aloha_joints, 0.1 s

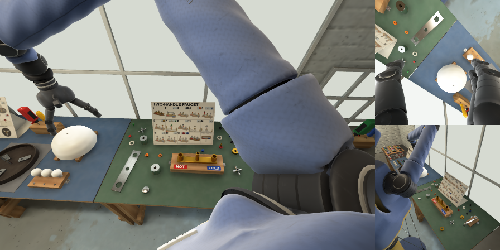R joints 121 4 -123 89 -60 31 84, 796 99 377, 0 0 -100, 0 100 0, 152, tips 0 -92 177, 15 90 178, -15 90 178. Torso joints 861. Base. Camera 124 -53 828, 58 -40 -71, -57 -82 0
[2.106, 0.073, -2.142, 1.554, -1.055, 0.539, 1.468, 1.00, 0.000, -0.092, 0.177, 0.015, 0.090, 0.178, -0.015, 0.090, 0.178, 0.861, 0.000, 0.000, 0.000]

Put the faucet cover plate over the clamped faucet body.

[2.106, 0.076, -2.142, 1.556, -1.054, 0.539, 1.467, 1.00, 0.000, -0.092, 0.177, 0.015, 0.090, 0.178, -0.015, 0.090, 0.178, 0.861, 0.014, 0.048, -0.082]
